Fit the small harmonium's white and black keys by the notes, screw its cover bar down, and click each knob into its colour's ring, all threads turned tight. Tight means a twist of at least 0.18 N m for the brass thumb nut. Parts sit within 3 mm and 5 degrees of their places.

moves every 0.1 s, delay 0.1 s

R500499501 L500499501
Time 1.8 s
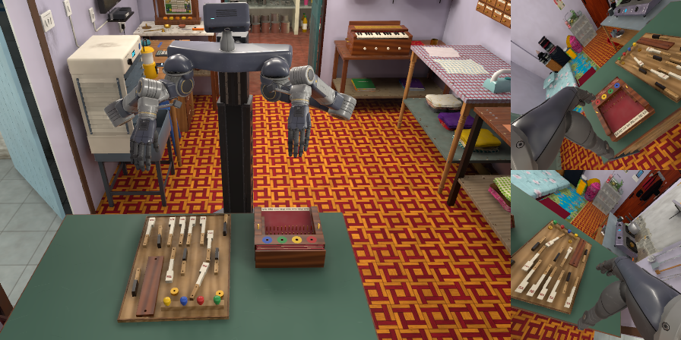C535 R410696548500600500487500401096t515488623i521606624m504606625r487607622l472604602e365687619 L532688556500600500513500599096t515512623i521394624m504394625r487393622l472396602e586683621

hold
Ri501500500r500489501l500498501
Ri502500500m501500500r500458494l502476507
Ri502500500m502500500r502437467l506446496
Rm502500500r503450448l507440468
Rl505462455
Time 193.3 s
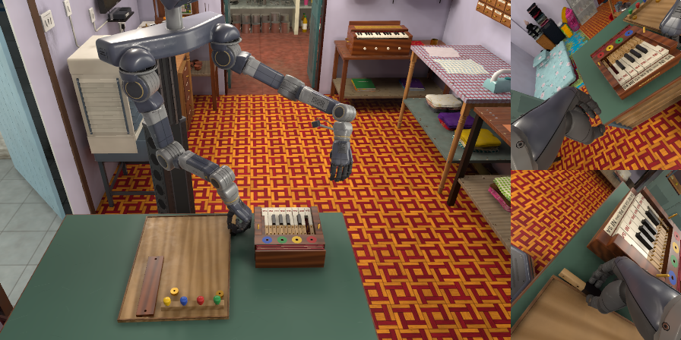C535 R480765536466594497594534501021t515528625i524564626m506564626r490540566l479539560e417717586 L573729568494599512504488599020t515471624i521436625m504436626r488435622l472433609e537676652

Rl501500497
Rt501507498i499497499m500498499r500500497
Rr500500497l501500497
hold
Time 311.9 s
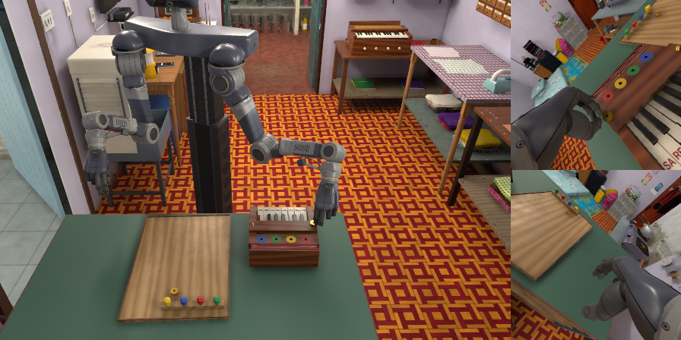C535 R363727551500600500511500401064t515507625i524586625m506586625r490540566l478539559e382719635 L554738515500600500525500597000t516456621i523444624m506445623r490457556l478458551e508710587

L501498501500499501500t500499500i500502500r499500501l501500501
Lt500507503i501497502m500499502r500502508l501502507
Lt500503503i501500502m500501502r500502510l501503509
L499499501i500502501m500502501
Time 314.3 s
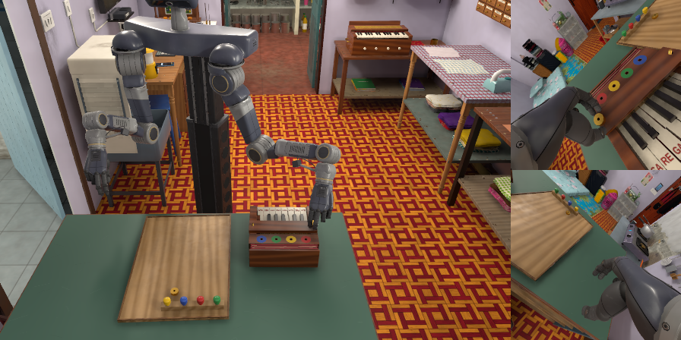C535 R363727551500600500511500401064t515507625i524586625m506586625r490540566l478539559e382719635 L550741516499600500524500597031t515476625i524430626m506430626r490459566l479461560e505712588

hold
hold
L500500501500499500500t500502500i500499500m500498500
L500500501500497500500
L499499501500494499500
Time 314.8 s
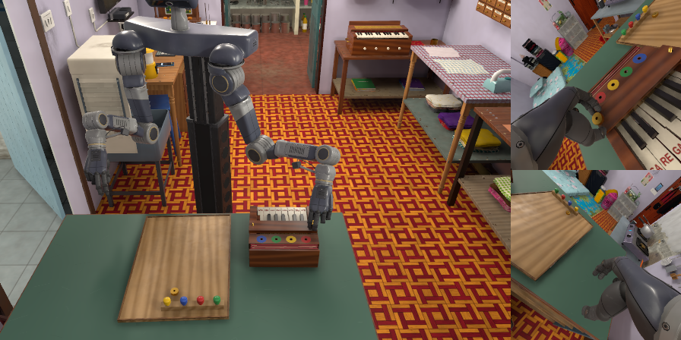C535 R363727551500600500511500401064t515507625i524586625m506586625r490540566l478539559e382719635 L550742516499600500523500597032t515477625i524430626m506430625r490459566l479461560e504713588

L499499501500489500500
L499498501500480500500
L499498501500471500500
L499498501500460500500
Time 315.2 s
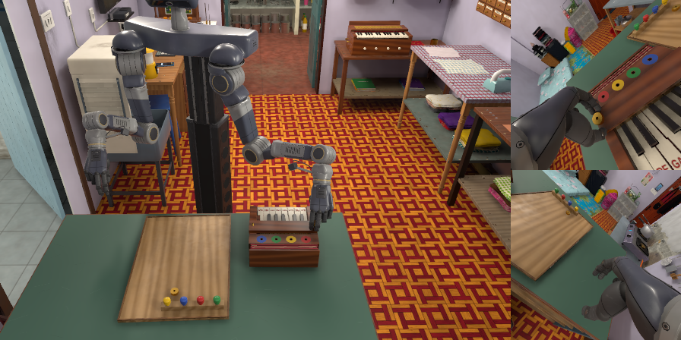C535 R363727551500600500511500401064t515507625i524586625m506586625r490540566l478539559e382719635 L550742516499600500506500600034t515478625i524429626m507428625r490459566l479461560e500714590

L499498500501452499500
L499498500501449499500
L499499500500449499500
L500499500500449499500
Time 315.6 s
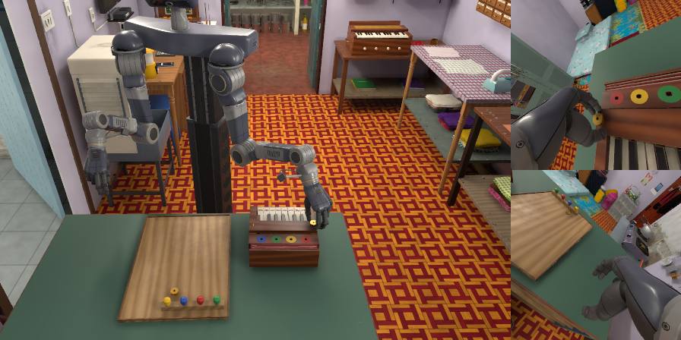C535 R363727551500600500511500401064t515507625i524586625m506586625r490540566l478539559e382719635 L549742516499600500442499581034t515478625i524429626m506428625r490459566l479461560e489718592

L500499500500449500500
L501499500500448500500
L501499501501447499500
L500499501501446499500
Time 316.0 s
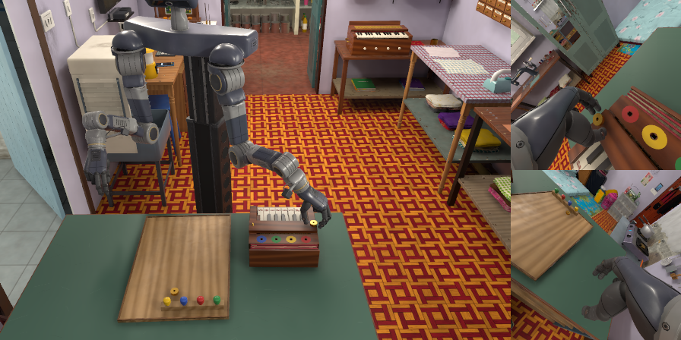C535 R363727551500600500511500401064t515507625i524586625m506586625r490540566l478539559e382719635 L549742515499600499402499518034t515478625i524429626m506428625r490459566l479461560e488717586

L500499500501446500500
L500499500501446500500
L500498501500447500500
L500499502500450500500
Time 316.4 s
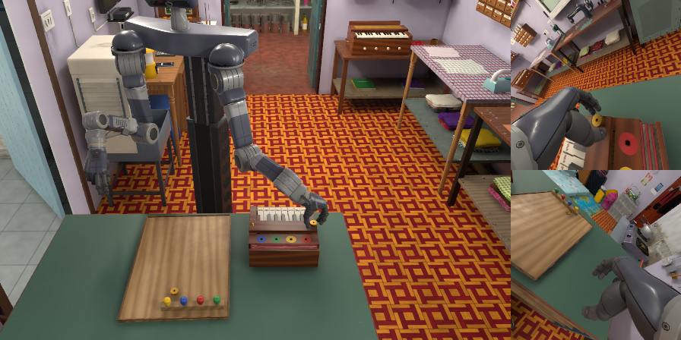C535 R363727551500600500511500401064t515507625i524586625m506586625r490540566l478539559e382719635 L550742515500600500420500440034t515478625i524429626m506428625r490459566l479461560e494709568

L500499502500452500500
L500500502500451500500e513461462
L500500502500450500500
L497500500500461500500
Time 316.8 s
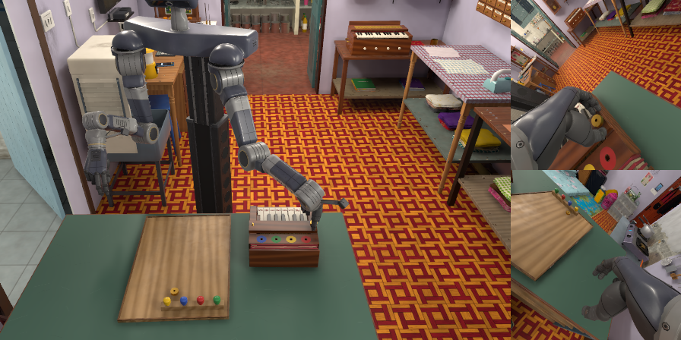C535 R363727551500600500511500401064t515507625i524586625m506586625r490540566l478539559e382719635 L551742515501600500483500401034t515478625i524429626m506428625r490459566l479461560e499695551

L498499501500481500500
hold
L499499502500500500500
hold
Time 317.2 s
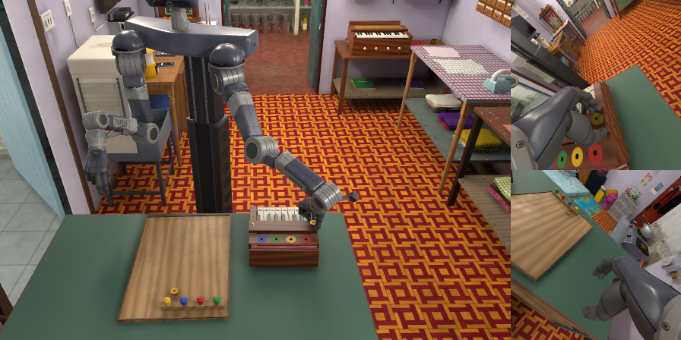C535 R363727551500600500511500401064t515507625i524586625m506586625r490540566l478539559e382719635 L550742515500600500519500402034t515478625i524429626m506428625r490459566l479461560e504686545

hold
L500499502500501500500t500494500i500506500m500505500
L500499502500503500500
L500500502500504500500t500494500i500507500m500506500
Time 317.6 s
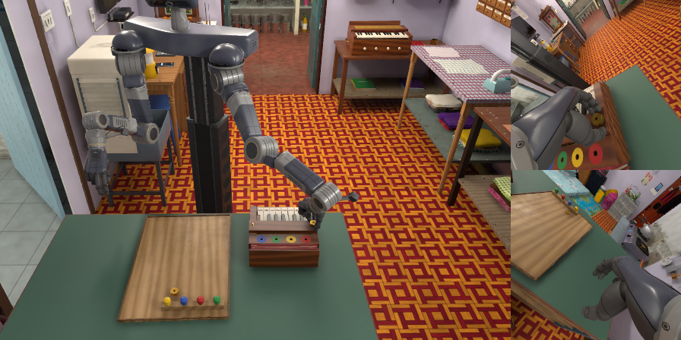C535 R363727551500600500511500401064t515507625i524586625m506586625r490540566l478539559e382719635 L550742515500600500517500402029t515475625i524432626m506431626r490459566l479461560e504686545

L499500502500504500500t500500499i500506500m500506500
L499500502500505500500i500507500m500501500
L499500501500507500500t500495499i500502499m500502499
L500500500499513500500t500490498i499503498m500503498r500500498l500499498e488510502
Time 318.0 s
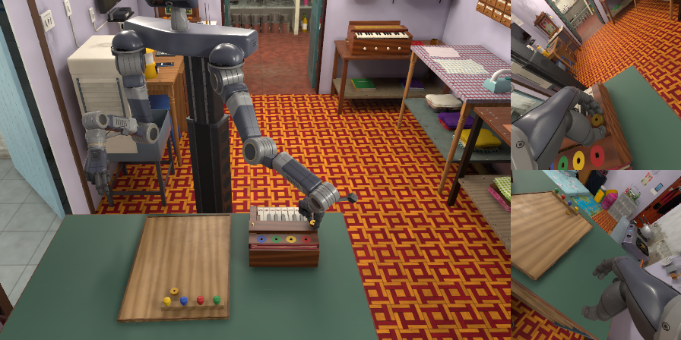C535 R363727552500600500511500401064t515507625i524586625m506586625r490540566l478539559e382719635 L550742516500600501510501401023t515474624i524438626m506435626r490459566l479461560e503687546

L500500500499522500500t500489498i499504498m500504498r500500497l501500497
L500500501500534500500t500490498i499506498m500505498l501500497
L499500501500545499500t500490498i499507498r500500497l501500497
L499500502499550500500t500489497m500506498r500500497
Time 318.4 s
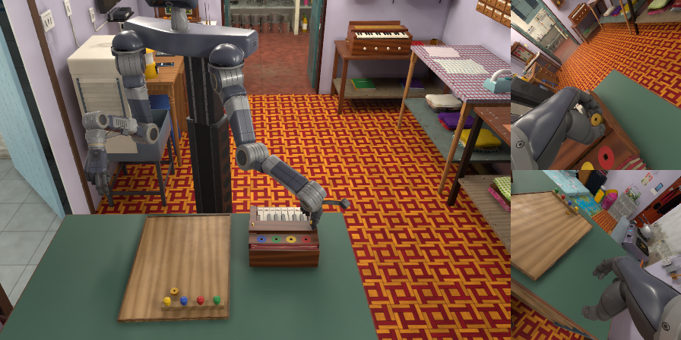C535 R363727551500600500511500401064t515507625i524586625m506586625r490540566l478539559e382719635 L550742515500600500461500408019t516470624i524438625m506435625r490459562l479461556e494700553

L499500502500551500500l500500498
L499500502500552500500r500500497l500500498
L499500502500552500500
L499500502500551500500t500488497r500499497l500499498
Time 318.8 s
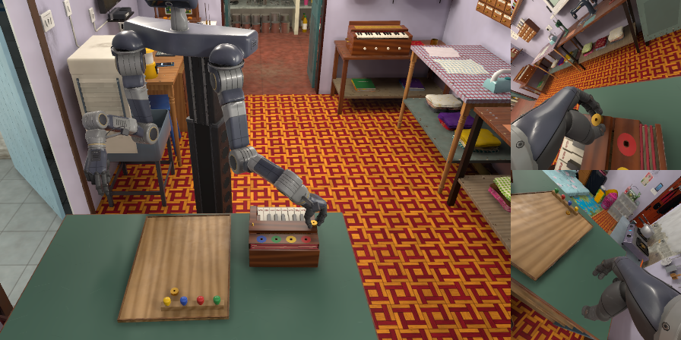C535 R363727551500600500511500401064t515507625i524586625m506586625r490540566l478539559e382719635 L550742515500600499411499453018t516471624i524438625m506436625r490460559l479461554e489710567

L500500503500551500500
L500500503499551500500
L500500503499550500500t498488496r499499498l500499499
L500501503499550500500
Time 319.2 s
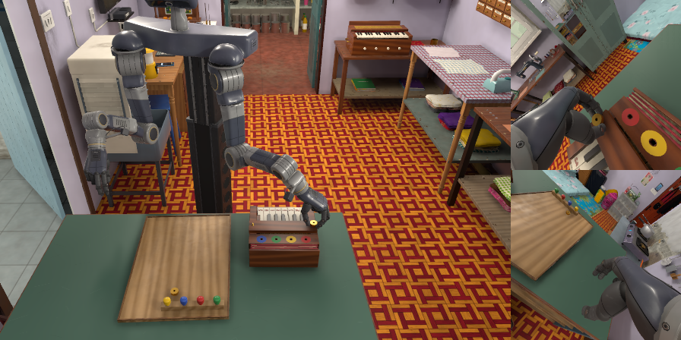C535 R363727551500600500511500401064t515507625i524586625m506586625r490540566l478539559e382719635 L549742515500600500404500528018t517470624i524438625m507436625r490459557l479460552e484717584

L500501503499549501500
L500501503499549501500
L501501503499551501500e519496498
L501500503499551501500
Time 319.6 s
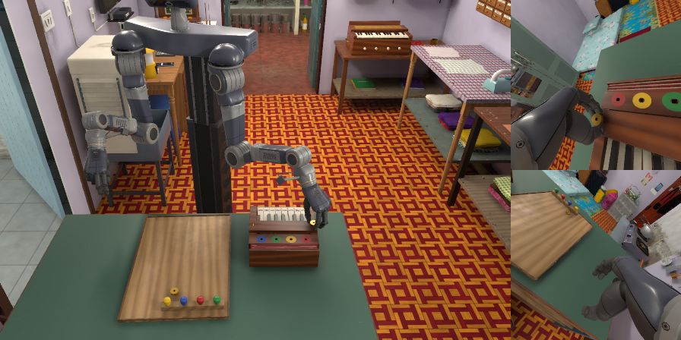C535 R363727551500600500511500401064t515507625i524586625m506586625r490540566l478539559e382719635 L549742515500600500449500586018t517470624i524438625m507436625r490458556l478459551e485718589

L501500503499551501500
L501500502500551501500
L502500502500552501500t497489497i499505499r500499500l500499499
L502500502499552501500
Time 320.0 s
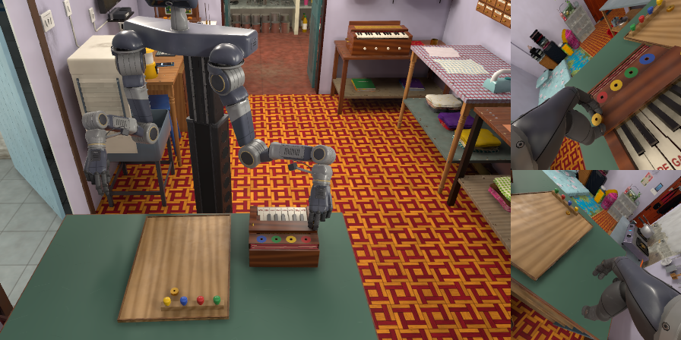C535 R363727552500600500511500401064t515507625i524586625m506586625r490540566l478539559e382719635 L549742516500600501524499597018t517470624i524438625m507436625r490458556l478459551e498714584

L502500502499551501500
L501500502500551500500
L502500501500551500500
L502500501501551501500
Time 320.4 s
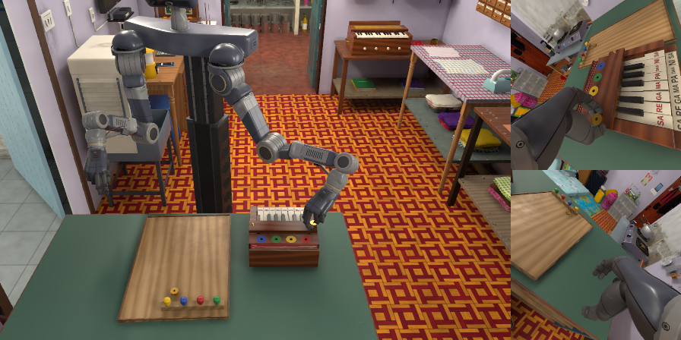C535 R363727552500600500511500401064t515507625i524586625m506586625r490540566l478539559e382719635 L550742516500600500585500553019t517470624i524437625m507436625r490457556l478458550e515702575

L501500501501549500500
L501499502500532500500
hold
hold
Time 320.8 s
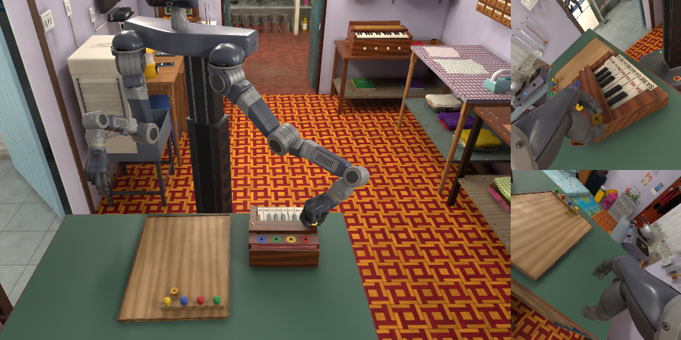C535 R363728551500600500511500401064t515507625i524586625m506586625r490540566l478539559e382719635 L550742516500600500600500498019t516470624i524437626m507435625r490457556l478458550e524687565

hold
L501499501500499500500t498494499i500503499m500503499
L500500501500497500500t500499500i500501500m500501500
L500499501501493500500t500502500i500499500m500499500
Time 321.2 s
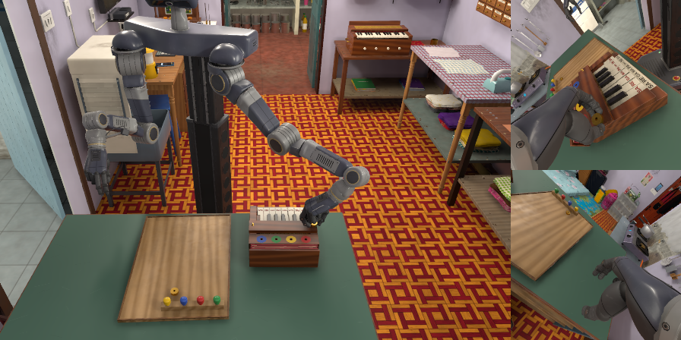C535 R363727552500600500511500401064t515507625i524586625m506586625r490540566l478539559e382719635 L550742516500600500600500499019t515470624i524437626m507435625r490457556l478458550e524687564

L500499502501488500500t500503500i499497500m500498500
L500498501500480500500t500503500i499496500m500497500
L500498502500471500500
L499498502500461500500m500498500
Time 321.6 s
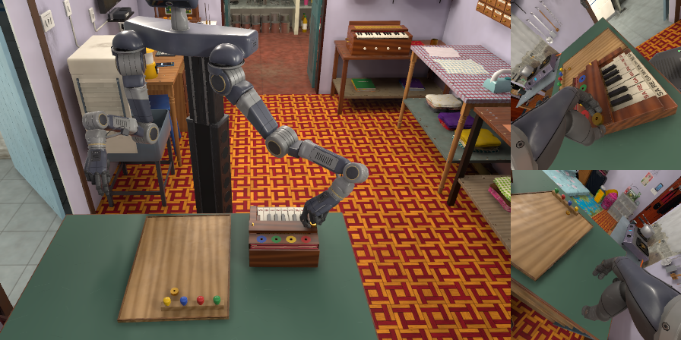C535 R363727551500600500511500401064t515507625i524586625m506586625r490540566l478539559e382719635 L550742516500600500597500522026t515473624i524433626m507432626r490457556l478458550e523691568

L499498502500453500500m500499500
L499498502500450500500i500498500r500501501l500501501e467534523
L499499502501450500500t500501500r500502504l501503503
L499499501501450500500r500501504l501502505
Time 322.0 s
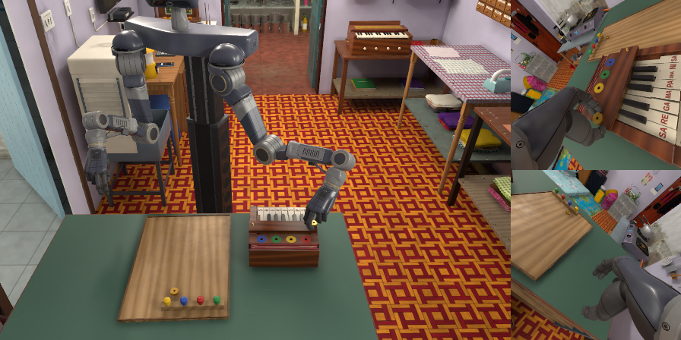C535 R363727551500600500511500401064t515507625i524586625m506586625r490540566l478539559e382719635 L550742516499600500560500580028t515474624i523431626m507431626r490458557l478459551e512706577

L499499500500450499500l501501503
L498499500500450499500r500501505l500499504
L498499501500450500500i500501500r500501505
L499499501500450500500r500501505l500500503
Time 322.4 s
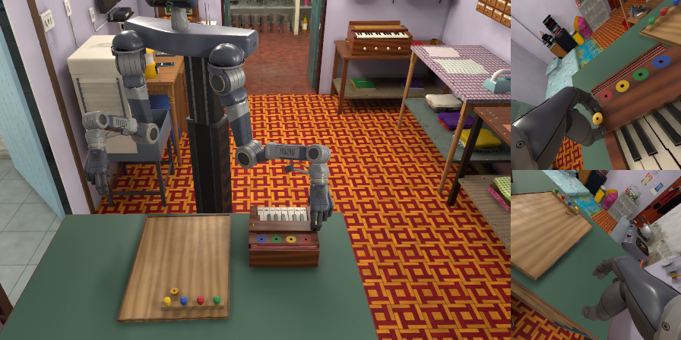C535 R363727551500600500511500401064t515507625i524586625m506586625r490540566l478539559e382719635 L550742516500600500488500599029t515474624i524431626m507431626r490459563l478460556e494715585

L500499500501450500500r500500502
L500499500501450500500r500500501
L499499500500450499500l501500501
L499499499500450499500
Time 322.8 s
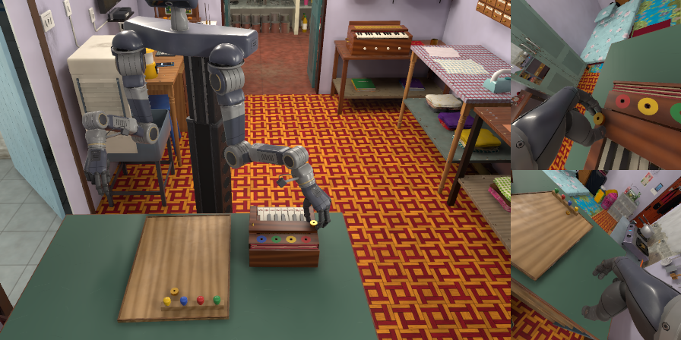C535 R363727551500600500511500401064t515507625i524586625m506586625r490540566l478539559e382719635 L550742516499600500423499564028t515474624i523431626m507431626r490460566l478460558e484718589

L499500499501450500500
L500500500501449500500l500501501e512491472
L501499500501449500500
L501498501501449500500
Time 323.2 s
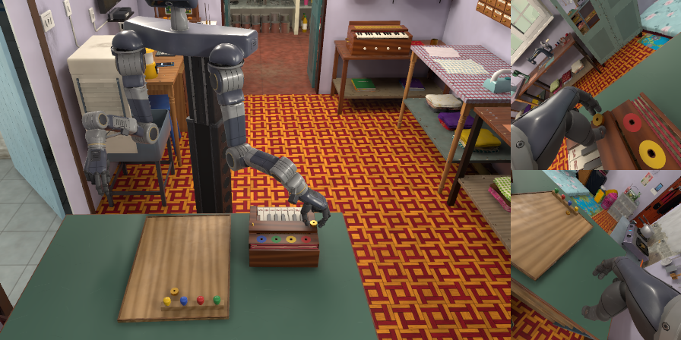C535 R363727551500600500511500401064t515507625i524586625m506586625r490540566l478539559e382719635 L550742515500600499400500493028t515475624i523431626m507431626r490460566l479461559e485716581

L500499501500450500500
L499499501500450500500
L499499501501449500500
L500499501501450500500
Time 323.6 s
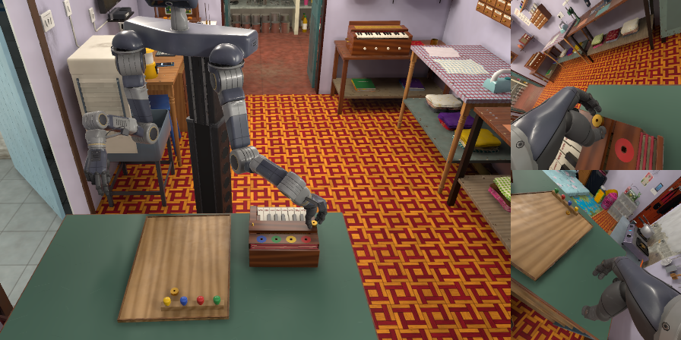C535 R363727551500600500511500401064t515507625i524586625m506586625r490540566l478539559e382719635 L550742515500600499433500426029t515475624i523431626m507431626r490460566l478461560e490708564

L500499501500450500500
L500500502500450500500
L499500502500454500500
L498500502500471500500
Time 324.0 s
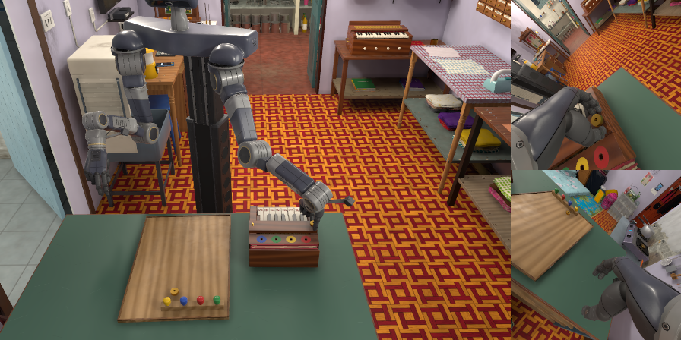C535 R363727551500600500511500401064t515507625i524586625m506586625r490540566l478539559e382719635 L550742515500600500502500400029t515475624i524432626m507431626r490460566l478461560e498692547

hold
hold
L499500501
Li500499500
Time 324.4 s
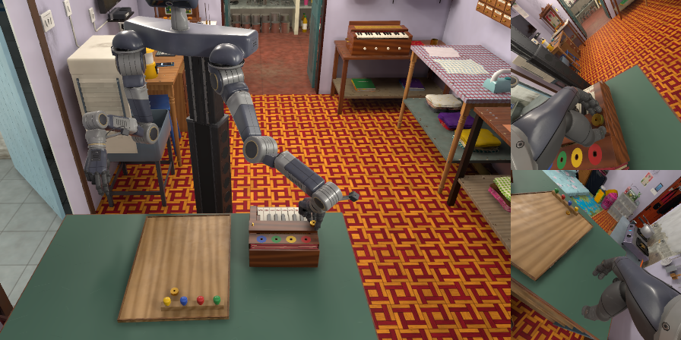C535 R363727551500600500511500401064t515507625i524586625m506586625r490540566l478539559e382719635 L550742515501600500519500402029t515475624i524432626m507431626r490460566l478461560e503685545

Lt499501501
Lt500497501i500505500m500505500
L500500502500501500500t500496500i500506500
L499500502500503500500t500494500i500506500m500506500
L499501502500504500500t500493499i500506499m500501499
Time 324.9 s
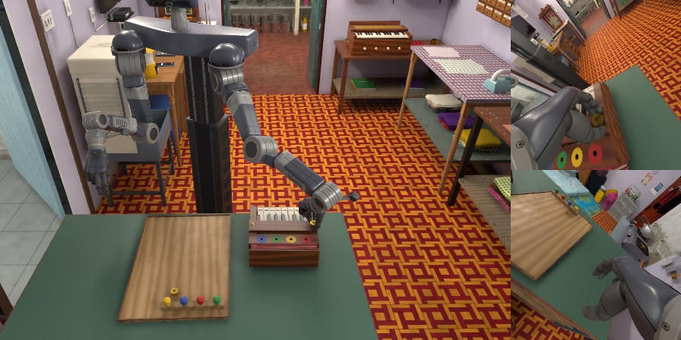C535 R363727551500600500511500401064t515507625i524586625m506586625r490540566l478539559e382719635 L550742515500600500518500402024t515474625i524435626m507434626r490460566l478461560e503685545

L499501501500504500500t500497499i500502499
L499501501500505500500t500495499i499504499m499504499l501500499
L499500501500507500500t500491497i499506498m499507498r500500497l501499498
L499500502500514500500t500487496i499508497m499509497l501500497
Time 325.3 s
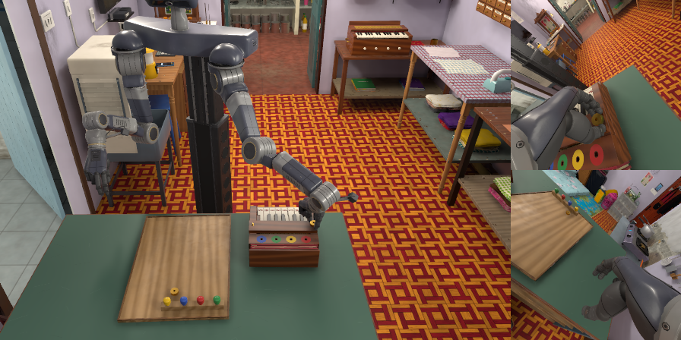C535 R363727551500600500511500401064t515507625i524586625m506586625r490540566l478539559e382719635 L550742515501600500512500401021t516471625i524437626m506434625r490460566l479461560e502687545

L500500501500522500500r500500497l501500497
L499500501500534500500m500507498r500500497l501500497
L499500502500545500500t498488497i499506499r500500497
L499500502500551500500r500500497l500500498
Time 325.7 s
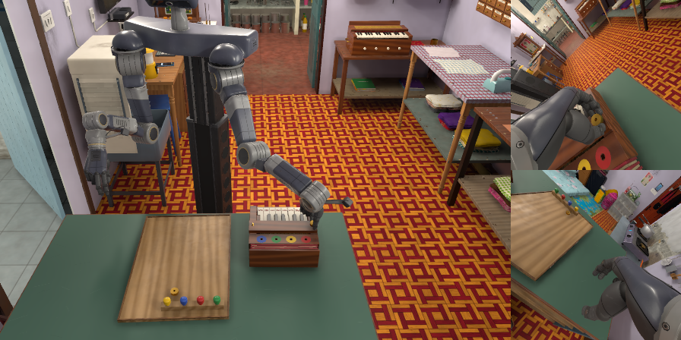C535 R363727551500600500511500401064t515507625i524586625m506586625r490540566l478539559e382719635 L550742515500600499479500402017t517470624i524439625m505436625r490460562l479461556e496695550

L499501502500552500500r500500497l500500498
L499501502500552500500
L499501503500551500500r500499498l500499498e489526546
L499501503500551500500
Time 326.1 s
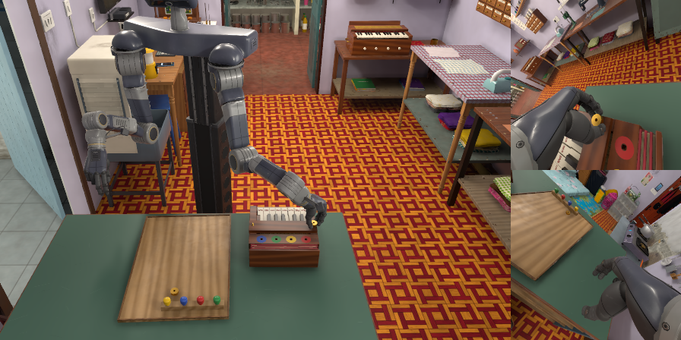C535 R363727551500600500511500401064t515507625i524586625m506586625r490540566l478539559e382719635 L550742515500600499417500445018t517471624i524439625m506437625r490460559l479461553e488710567

L499501503500552500500
L499501503500552500500t497487496m501505498r500499499l500499499
L500501504500551500500
L500501504499550500500
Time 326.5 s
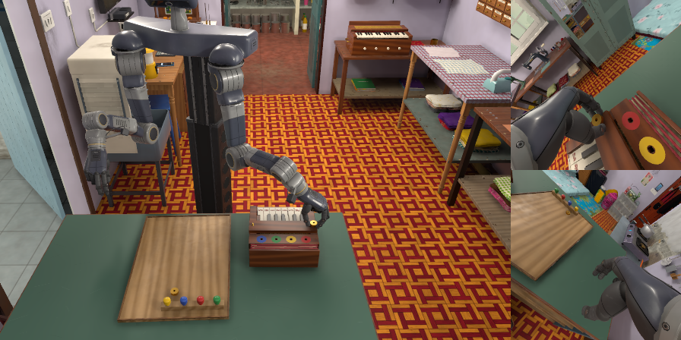C535 R363727551500600500511500401064t515507625i524586625m506586625r490540566l478539559e382719635 L549742515499600500402500519018t517471624i524438626m506437625r490459558l479460552e485717584

L500501504499549500500r499499499l500499499
L501501503500549500500
L501501503500549500500
L501501503499550501500
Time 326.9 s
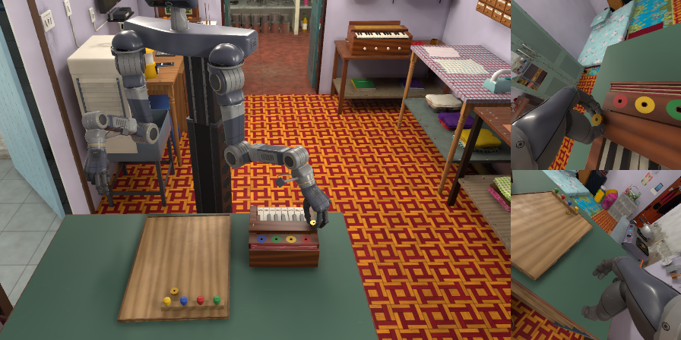C535 R363727551500600500511500401064t515507625i524586625m506586625r490540566l478539559e382719635 L549742515500600500441500580018t516470624i524439625m507436625r490458556l478458551e485718589

L502501503499551501500e533490489
L502501503500551501500
L502500503500551501500
L502500502499552501500
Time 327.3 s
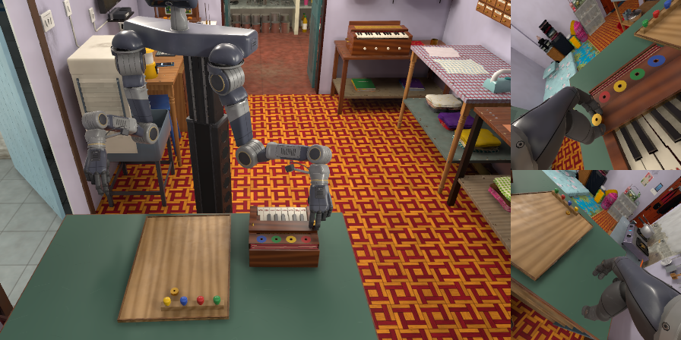C535 R363727552500600500511500401064t515507625i524586625m506586625r490540566l478539559e382719635 L549742516500600500512500599018t516470624i524439625m507436625r490458556l478458551e497714584

L502500502499552500500
L502500502500551500500
L502500501500551500500t496488496r500499499
L502500501500552500500
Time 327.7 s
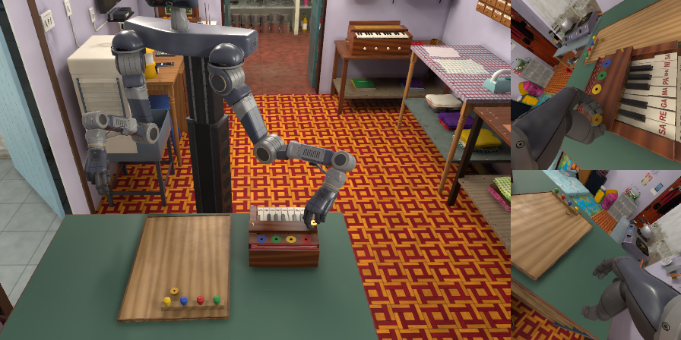C535 R363727552500600500511500401064t515507625i524586625m506586625r490540566l478539559e382719635 L549742516500600500578500563018t516470624i524438626m507436625r490458556l478458551e514703575

L502500501500550500500
L502499501500534500500
L501499501500514500500
L501499502
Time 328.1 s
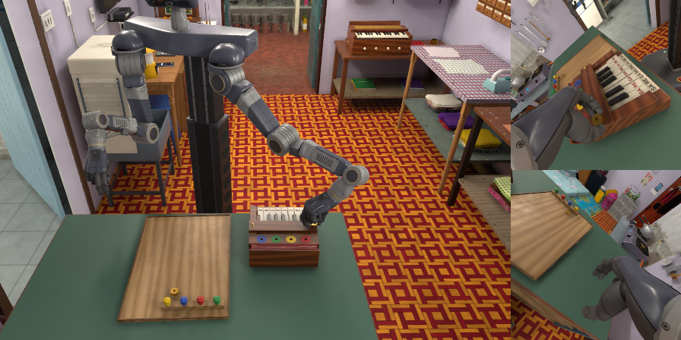C535 R363728551500600500511500401064t515507625i524586625m506586625r490540566l478539559e382719635 L550742516500600501600500499018t515470624i524438626m507436625r490457556l478458551e525687564

hold
Lt498491498m500506498
L501500501500499500500t500496499i499503499m500503499
L501500501500497500500t500501500i500499500m500499500
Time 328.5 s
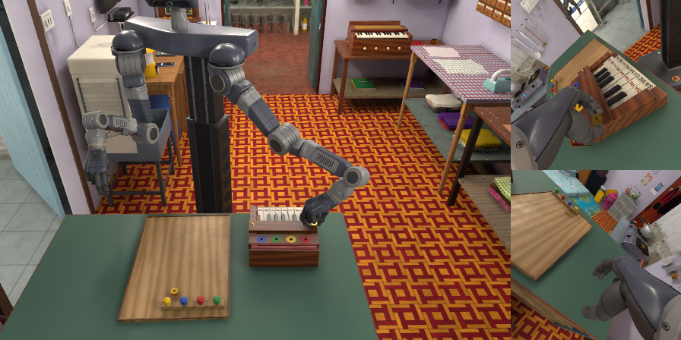C535 R363727551500600500511500401064t515507625i524586625m506586625r490540566l478539559e382719635 L550742516500600500600500498018t515470624i524438626m507435626r490457556l478458551e525687564

L501499501500494499500t500502500i500498500m500498500
L500499501500490499500t500503500i500497500m500497500
L500499501500482500500t500504500i500496500m500497500
L500498501500473500500t500502500m500497500
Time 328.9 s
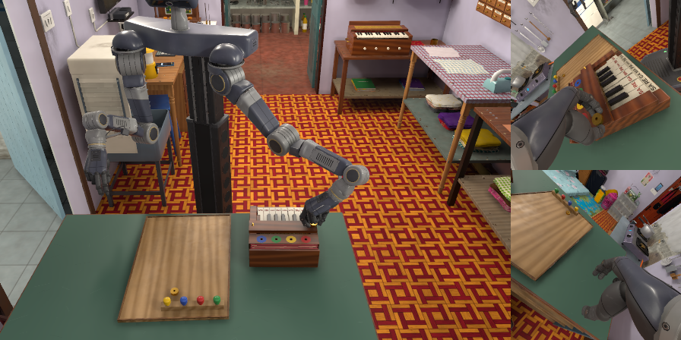C535 R363727551500600500511500401064t515507625i524586625m506586625r490540566l478539559e382719635 L550742516500600500600500507023t515472624i525435626m507433626r490457556l478458551e524689566

L499498502500463500500
L498498503500455500500
L498498502500451500500i500498500m500501500r500501502l500501501
L499499501501450500500t500501500i499499500r500502506l501503503
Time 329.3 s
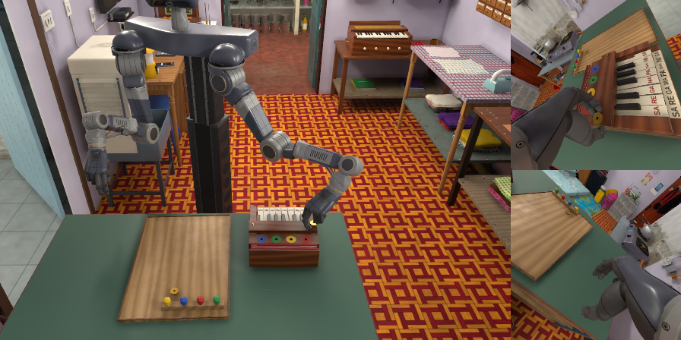C535 R363727551500600500511500401064t515507625i524586625m506586625r490540566l478539559e382719635 L550742516500600500582500557028t515474624i525432626m507430626r490457556l478458551e516701574

L499499501501450500500r500501504l500501504
L499499501500451500500r500501503l501501503e462523519
L499499501500451499500r500501505l501501506
L499499501500450499500
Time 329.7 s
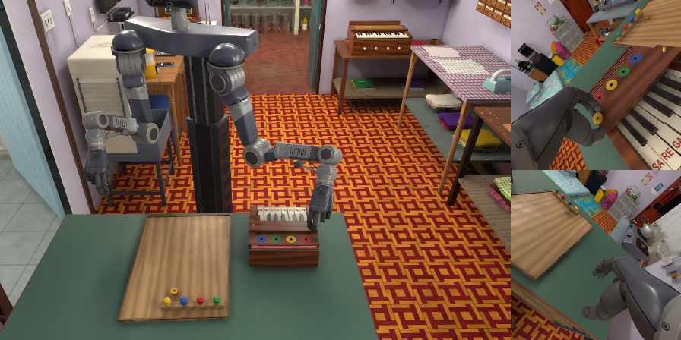C535 R363727551500600500511500401064t515507625i524586625m506586625r490540566l478539559e382719635 L550742516499600500521500598029t514475624i524431626m507431626r490459560l478460554e500713583

L499499500500450500500r500500504
L499499500500450500500
L499500500501450500500
L499500500500450500500
